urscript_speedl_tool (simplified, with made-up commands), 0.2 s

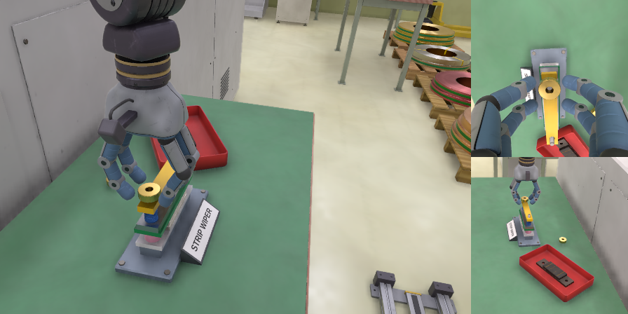R -94 307 398, 0 100 0, -98 0 21, 34, tips 18 -25 147, 18 25 146, -18 25 146, -18 -25 147. Base. Camera 433, 3 54 84, 100 -6 0

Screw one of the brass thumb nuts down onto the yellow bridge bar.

speedl(in_tool([0.013, 0.012, -0.003, 0.02, 0.01, -2.01]), a=5)
rq_move(187)
set_thumb([0.000, 0.000, 0.000])
set_index([0.000, 0.000, 0.000])
set_middle([0.000, 0.000, 0.000])
set_ring([0.000, 0.000, 0.000])
set_base([0.000, 0.000, 0.00])
